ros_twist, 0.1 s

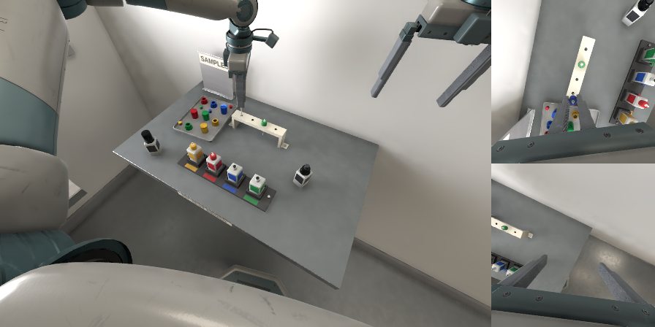R 584 -242 269, 0 0 -100, 0 -100 0, 128. L 656 167 124, 0 0 -100, -99 -13 0, 19. Base. Camera 127 18 537, 56 14 -81, 25 -97 0

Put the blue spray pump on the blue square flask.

right_twist: {linear: {x: 0.000, y: 0.000, z: 0.000}, angular: {x: 0.00, y: 0.00, z: 0.00}}
right_gripper: {position: 0.128}
left_twist: {linear: {x: -0.152, y: -0.024, z: 0.047}, angular: {x: 0.00, y: -0.01, z: 1.68}}
left_gripper: {position: 0.000}
cmd_vel: {linear: {x: 0.000, y: 0.000}, angular: {z: 0.00}}
